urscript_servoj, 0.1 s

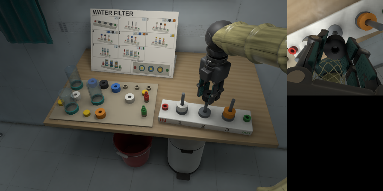R joints 138 40 33 101 -57 -66 68, 749 -304 146, -1 0 -100, -53 -85 0, 37. Torso joints 583. Base. Camera 159 -322 722, 63 29 -72, 36 -93 -6
servoj([2.4016, 0.7006, 0.5820, 1.7629, -0.9922, -1.1587, 1.1830])
rq_move(170)
set_torso([0.583])
set_base([0.000, 0.000, 0.0000])

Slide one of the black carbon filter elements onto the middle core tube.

servoj([2.3696, 0.6951, 0.5655, 1.7746, -1.0139, -1.1090, 1.1956])
rq_move(174)
set_base([0.000, 0.000, 0.0002])
